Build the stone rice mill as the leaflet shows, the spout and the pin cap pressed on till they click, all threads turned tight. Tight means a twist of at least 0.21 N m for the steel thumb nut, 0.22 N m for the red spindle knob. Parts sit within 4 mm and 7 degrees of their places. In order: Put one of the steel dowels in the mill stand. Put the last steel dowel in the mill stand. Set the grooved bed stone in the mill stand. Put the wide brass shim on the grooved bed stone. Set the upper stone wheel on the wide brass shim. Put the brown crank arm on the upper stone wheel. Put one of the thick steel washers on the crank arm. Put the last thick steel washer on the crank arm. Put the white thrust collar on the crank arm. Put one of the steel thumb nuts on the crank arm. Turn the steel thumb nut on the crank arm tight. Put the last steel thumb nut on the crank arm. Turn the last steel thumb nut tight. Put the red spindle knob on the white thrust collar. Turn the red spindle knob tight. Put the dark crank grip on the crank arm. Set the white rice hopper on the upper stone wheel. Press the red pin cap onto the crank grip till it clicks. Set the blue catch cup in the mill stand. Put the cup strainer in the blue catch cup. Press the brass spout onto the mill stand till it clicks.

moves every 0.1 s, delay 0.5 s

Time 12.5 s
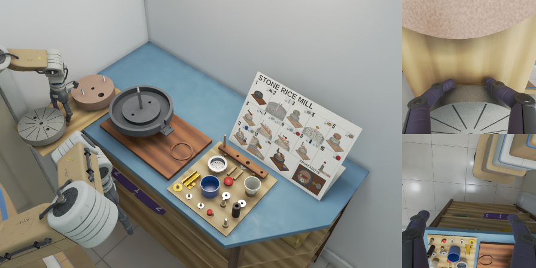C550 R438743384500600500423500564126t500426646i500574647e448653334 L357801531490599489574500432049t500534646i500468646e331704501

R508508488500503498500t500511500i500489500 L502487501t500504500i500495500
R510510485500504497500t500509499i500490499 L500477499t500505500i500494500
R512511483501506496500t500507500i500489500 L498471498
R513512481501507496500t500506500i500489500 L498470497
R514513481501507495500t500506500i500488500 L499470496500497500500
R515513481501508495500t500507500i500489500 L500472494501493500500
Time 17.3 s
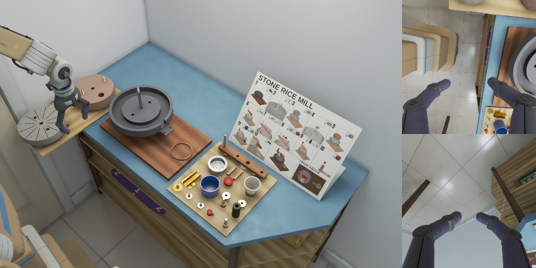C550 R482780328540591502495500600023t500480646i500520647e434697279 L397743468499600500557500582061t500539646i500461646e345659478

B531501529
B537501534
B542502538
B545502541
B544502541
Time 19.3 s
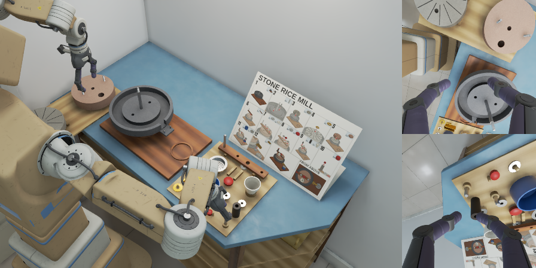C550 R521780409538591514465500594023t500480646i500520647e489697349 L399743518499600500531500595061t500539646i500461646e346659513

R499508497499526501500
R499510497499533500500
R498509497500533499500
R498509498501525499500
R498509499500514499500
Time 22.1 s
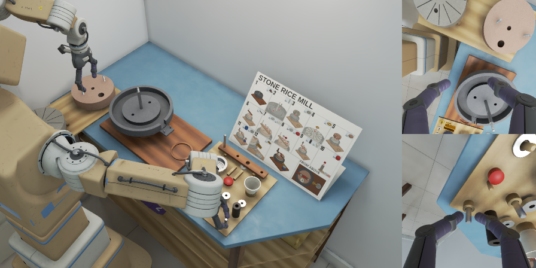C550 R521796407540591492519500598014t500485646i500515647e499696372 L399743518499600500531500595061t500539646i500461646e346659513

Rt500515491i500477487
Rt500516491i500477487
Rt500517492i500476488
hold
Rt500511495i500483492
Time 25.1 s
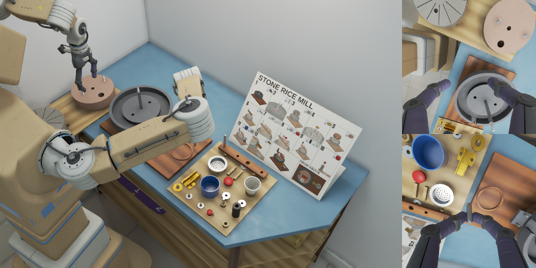C550 R493768477501599512405497530004t500490646i500511647e492680420 L399743518499600500531500595061t500539646i500461646e346659513

R465494540507476502500t500509496i500487494
R463496540508476502500t500508497i500488495
R462498539509475502500
R462500536510475501500t500509496i500487494
R465503531511475501500t500511495i500485493
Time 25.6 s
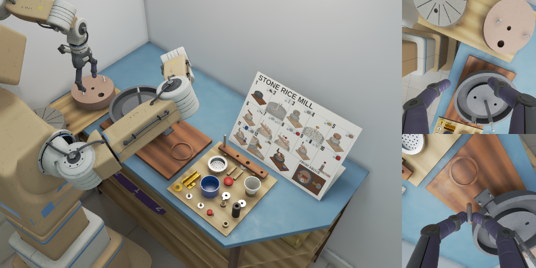C550 R474764503487598517402491480005t500490646i500511647e480680437 L399743518499600500531500595061t500539646i500461646e346659513

R471507525510477501500t500512494i500482491
R482511515508483501500t500514493i500480490
R491513506506489500500t500512495i500482492
R497508500504495500500t500513494i500480490
R499502498t500508497i500487495
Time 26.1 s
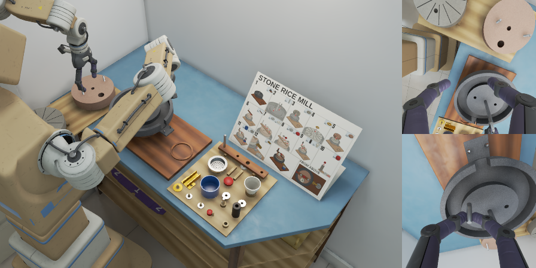C550 R455764524474594524422494438004t500490646i500511647e463684451 L399743518500600500531500595061t500539646i500461646e346659513

Rt500507497i500488495
hold
hold
hold
R500498496
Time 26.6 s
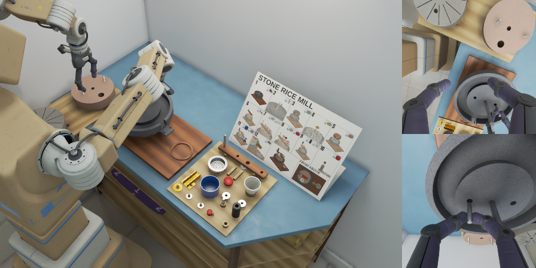C550 R450769528469591526435500424004t500490646i500511647e460689454 L399743518500600500531500595061t500539646i500461646e346659513

hold
hold
R498499497
hold
hold
R499499498
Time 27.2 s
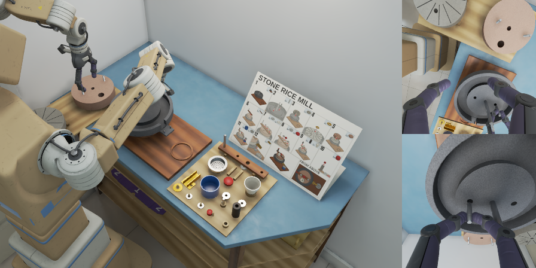C550 R450769528469591527435500424004t500490646i500511647e460689453 L399743518500600500531500595061t500539646i500461646e346659513

R499501498499500501500
R498503497
R498504497
R499504497
R500504498
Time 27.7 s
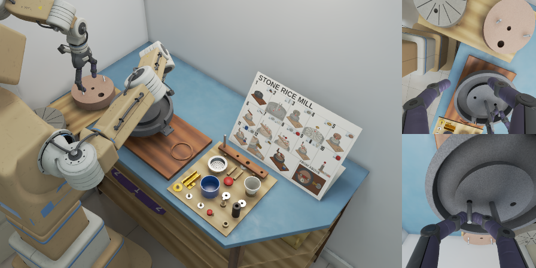C550 R450769528469591527435500424004t500490646i500511647e460689453 L399743518500600500531500595061t500539646i500461646e346659513

R499504498
R498504497
R499504497
R499503497
R499504498
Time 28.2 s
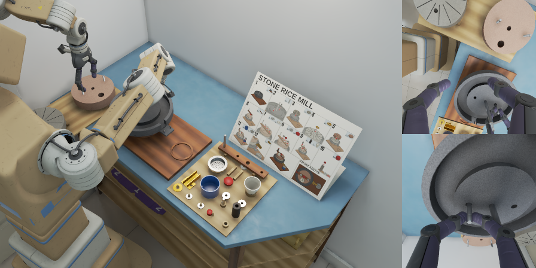C550 R450772528468591526435499424004t500490646i500511647e459691454 L399743518500600500531500595061t500539646i500461646e346659513

R499504498
R499503497
hold
Rt500509496i500487494
Rt500510495i500485493
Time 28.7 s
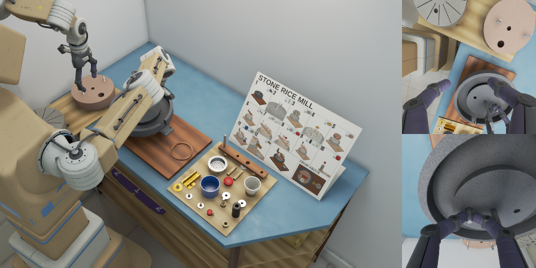C550 R450775528468591526435499424004t500490646i500511647e458694454 L399743518500600500531500595061t500539646i500461646e346659513

Rt500512495i500482492
Rt500506498i500491497
Rt500499500i500500501
Rt500498500i500502500
Rt500496500i500504500
Rt500492500i500508499
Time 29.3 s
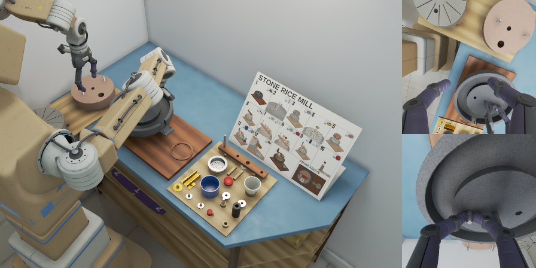C550 R450775528468591526435499424004t500490646i500510647e458694454 L399743518500600500531500595061t500539646i500461646e346659513

Rt500491500i500508499
Rt500492500i500507499
Rt500494500i500507500
R498493497t500494501i500508501
R497482497t500495501i500508502
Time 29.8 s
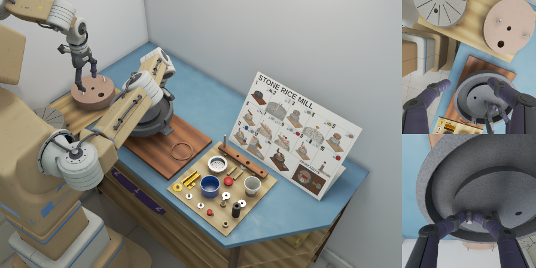C550 R450776528468591526435499424014t500485646i500515646e458694454 L399743518500600500531500595061t500539646i500461646e346659513

R504476491499498498500t500502499i500499500
R516479480498496495500t500511497i500488497
R529487469497495492500t500517495i500478492
R535495462497495492500t500514495i500480491
R537499458497495492500t500493503i500511504
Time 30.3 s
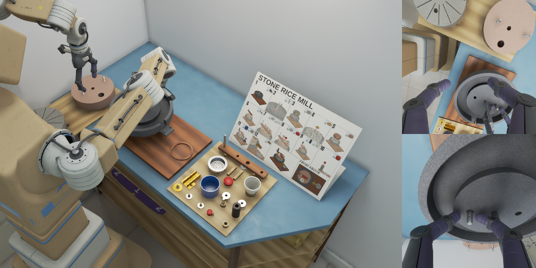C550 R451772528469591526435499424027t500476646i500520646e459692454 L399743518499600500531500595061t500539646i500461646e346659513

R537501457497496493500
R535502457497496493500
R534503457497495493500
R534504455496495493500e522500475
R533504455496495493500e521502474
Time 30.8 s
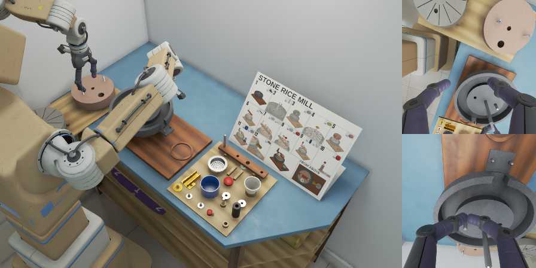C550 R465768513478596520441504419000t500489643i500505641e473681444 L399743518500600500531500595061t500539646i500461646e346659513

R531504455496495493500e519503474
R530504454496495493500e518503472
R529505453496496494500e517504470
R528505453496496494500e515506470
R527505453496495493500
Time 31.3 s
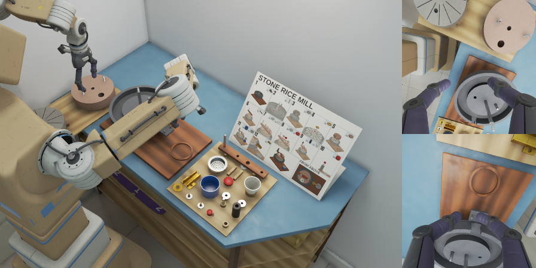C550 R485770490489598514449506414023t500480646i500519647e486678429 L399743518500600500531500595061t500539646i500461646e346659513

R526505452496495493500
R525506451495495493500e510507469
R523507451495495493500
R522508451495495493500
R521509451495495493500
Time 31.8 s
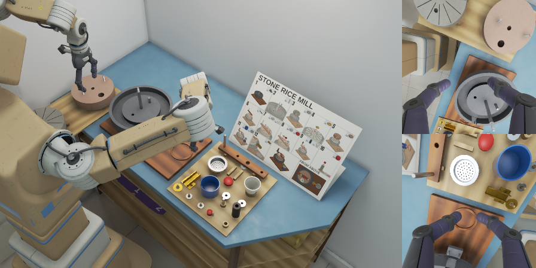C550 R503774463501600507458506409023t500480646i500520647e496680411 L399743518499600500531500595061t500539646i500461646e346659513

R518512453495495493500e503513471
R514514459495495493500e502515477
R509516470495496495500e501513488
R504516485497497496500e501511499
R500513494e501511503
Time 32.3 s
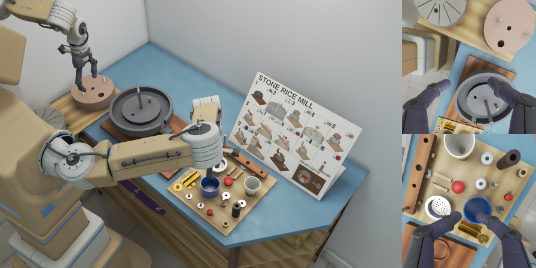C550 R516779437513599499467503406023t500480646i500520647e500683393 L399743518499600500531500595061t500539646i500461646e346659513

R499505499e501507503
R499500499500500500500
hold
hold
R497508501
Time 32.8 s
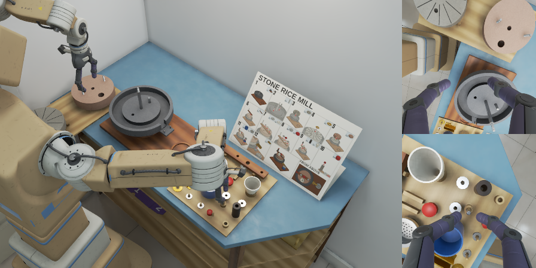C550 R520787427520598494473500404023t500480646i500520647e501690385 L399743518500600500531500595061t500539646i500461646e346659513

R496517501
R496519501
R497515501
R498508500
hold
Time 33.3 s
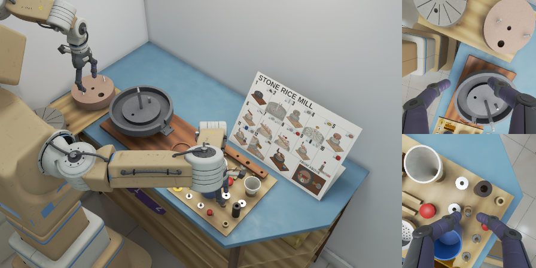C550 R520790427519598494473500404023t500480646i500520647e501691386 L399743518499600500531500595061t500539646i500461646e346659513

hold
R499498499
Rt500505500i500495500
hold
Rt500505500i500495500
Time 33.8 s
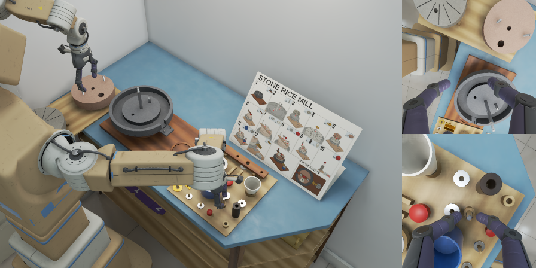C550 R519796427520598494473500404023t500480646i500520647e501694388 L399743518499600500531500595061t500539646i500461646e346659513

Rt500505500i500495500
Rt500505500i500495500
Rt500505500i500495500
Rt500501500i500499500
Rt500506497i500490496
Rt500512494i500481491
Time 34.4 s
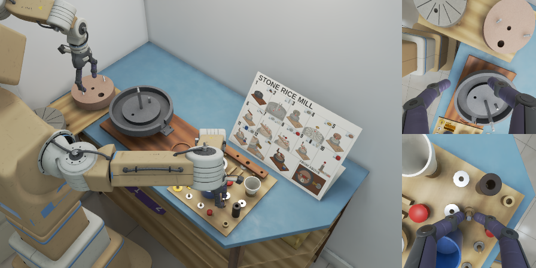C550 R519796427520598494473500404011t500486646i500514647e501694388 L399743518499600500531500595061t500539646i500461646e346659513

Rt500516492i500476487
hold
Ri500477488
hold
Rt500513494i500480490
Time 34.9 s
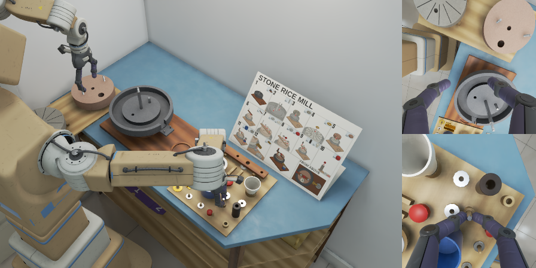C550 R519796427520598494473500404004t500490646i500511647e501694388 L399743518499600500531500595061t500539646i500461646e346659513

Rt500508497i500487495
Rt500507498i500489496
R498498500t500507497
R498498501
R498498502
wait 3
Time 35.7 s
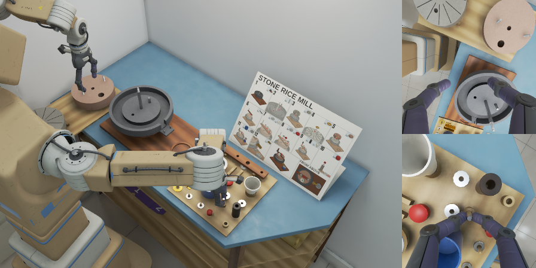C550 R519796427520598494473500404005t500489646i500511647e501694388 L399743518499600500531500595061t500539646i500461646e346659513

R499486500
R498474500499498500500
R493466503498493499500t500508497i500487495
R487463507496488499500t500509496i500485493
R480469513493485499500t500511495i500483492
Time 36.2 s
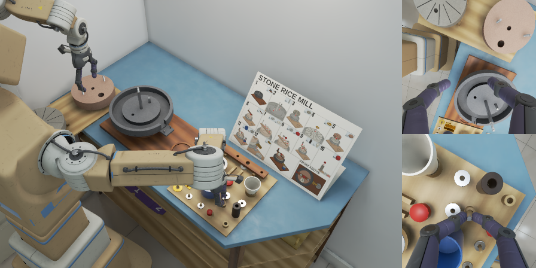C550 R519796427519598494473500404005t500490646i500511647e501694389 L399743518499600500531500595061t500539646i500461646e346659513

R475478518492483500500t500513494i500481490
R471486523492483500500t500514493i500479489e495487540
R468489526493482500500t500509496i500486494e492484544
R466490528494482501500t500507497i500490496e488483546
R465491530495482502500e485486545
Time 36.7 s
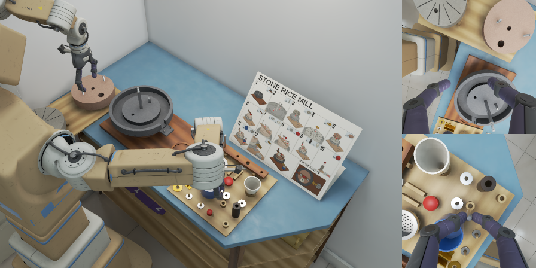C550 R516782430521597493485497401005t500489646i500511647e501688390 L399743518499600500531500595061t500539646i500461646e346659513

R464491533496482503500e484490541
R462490535497481504500i500489495e481488539
R462489537498481504500e478486538
R463489537499482504500t500508497i500487495e478487533
R463488538501482505500t500507497i500489495e478490529
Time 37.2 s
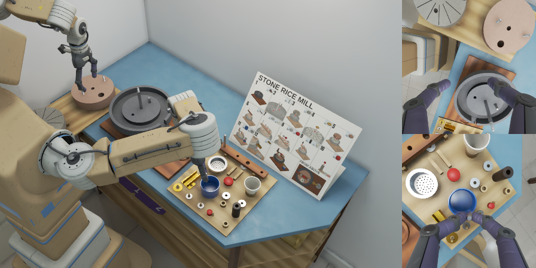C550 R500776443524596488517484403005t500489646i500511647e496680411 L399743518499600500531500595061t500539646i500461646e346659513

R463488537502482505500e479493525
R463487538502481505500
R463487539503481505500
R464487538504482504500
R464488538504482504500
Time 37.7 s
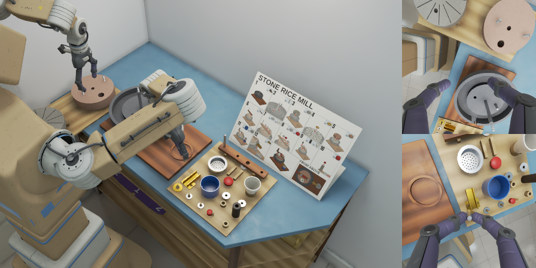C550 R481771462521597492549482415005t500489646i500511646e485673429 L399743518499600500531500595061t500539646i500461646e346659513

R464488537504482504500
R465489535505482503500
R465491534505482503500
R467494533505482502500
R468497531505481502500
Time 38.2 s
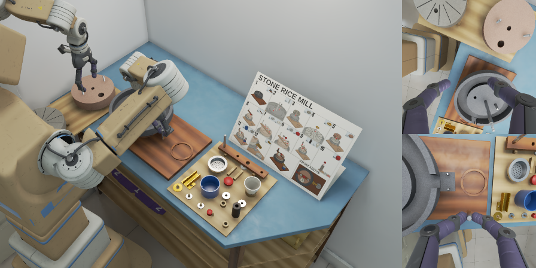C550 R462765483514599503576491436005t500489646i500511646e473670440 L399743518499600500531500595061t500539646i500461646e346659513

R469501528505481501500
R475507522504483500500t500509496i500487494
R482511515503486500500t500510495i500484493
R490514508502490500500t500509496i500487494
R496513502502494500500t500507498i500489496
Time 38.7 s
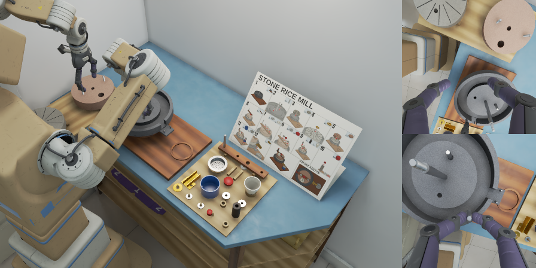C550 R442761503506599514595499468005t500489646i500511646e461670449 L399743518500600500531500595061t500539646i500461646e346659513

R499508499
Rt500507497
hold
hold
hold
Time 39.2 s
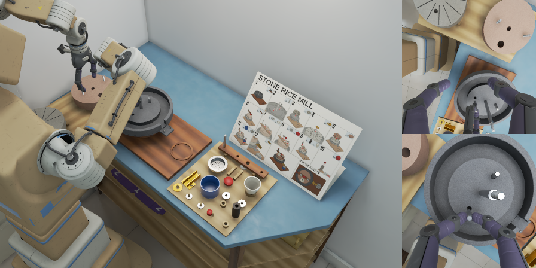C550 R434767511502598519599500489005t500490646i500511646e455675453 L399743518500600500531500595061t500539646i500461646e346659513

hold
R501499498
hold
hold
hold
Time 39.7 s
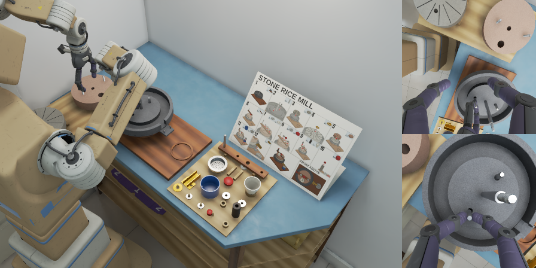C550 R434768511502598520600500490005t500490646i500511647e455675453 L399743518500600500531500595061t500539646i500461646e346659513

R500500498
R500502498500500499500
R500503499
R499504499
R499504499
R499504499
R500504499
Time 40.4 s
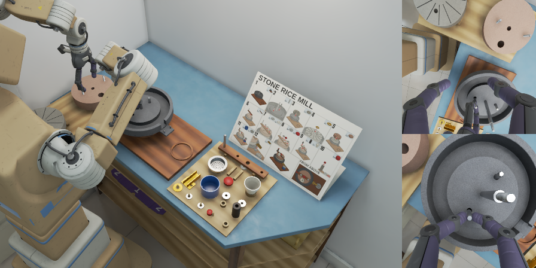C550 R434769511502598520600500490005t500490646i500511647e456676453 L399743518500600500531500595061t500539646i500461646e346659513

R500504499
R500504499
R499504498
R499504498
R500504498
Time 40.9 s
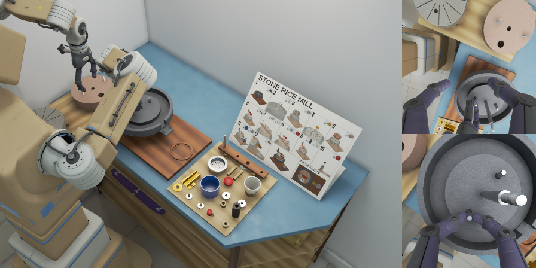C550 R434772511503598520600499490005t500490646i500511647e455678454 L399743518500600500531500595061t500539646i500461646e346659513

R500503499
hold
Rt500507497i500487495
Rt500509496i500485493
Rt500511495i500483492
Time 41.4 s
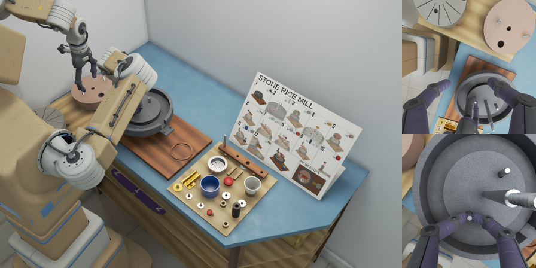C550 R434775511503598520600499490005t500490646i500511647e455680454 L399743518500600500531500595061t500539646i500461646e346659513

Rt500506498i500491497
Rt500499500i500500501
Rt500498500i500503500
Rt500496500i500504500
Rt500493500i500507500
Ri500506500
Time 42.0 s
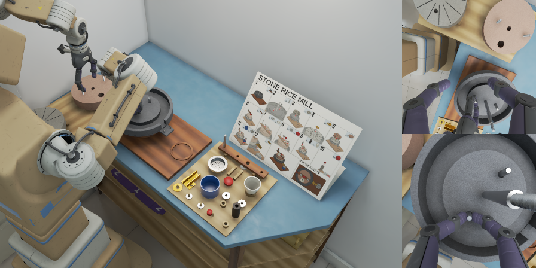C550 R434775511503598520600499490005t500490646i500511646e455680454 L399743518500600500531500595061t500539646i500461646e346659513

Ri500503500
hold
R500493499
R500485499
R500480498500502501500t500489500i500512500
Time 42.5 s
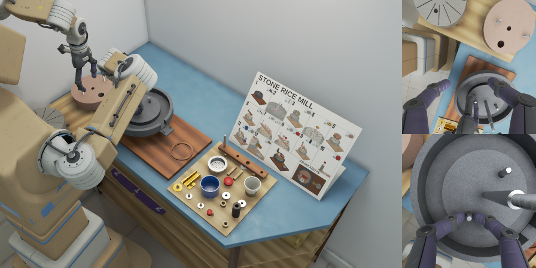C550 R434775511503598520600499490019t500482646i500517647e455680454 L399743518500600500531500595061t500539646i500461646e346659513

R500479499500506503500t500477500i500523500
R501481499500510505500t500468500i500533500
R504485499500513507500t500464500i500537500
R505487499500514508500t500470500i500535499
R506488499500514507500
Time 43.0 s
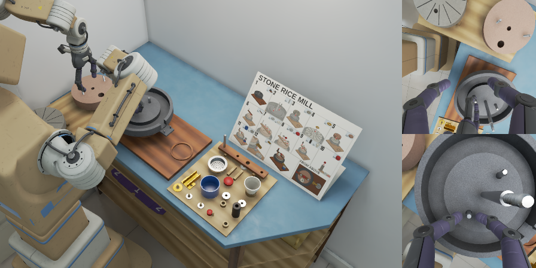C550 R434770511502598520599500488033t500474646i500524647e456677454 L399743518500600500531500595061t500539646i500461646e346659513

R506489499499514507500t500490499
R506489499499515508500
R507490499499515508500
R507491499499514507500
R507491499498514507500
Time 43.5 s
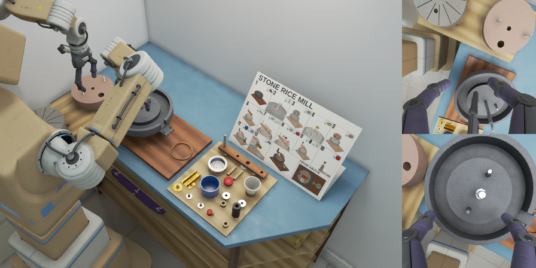C550 R437763511495598520593512465126t500429647i500573647e461675450 L399743518500600500531500595061t500539646i500461646e346659513

R507492499498514508500
R507492499498514508500
R508492498498515508500
R507492498498515507500
R507493498497514507500
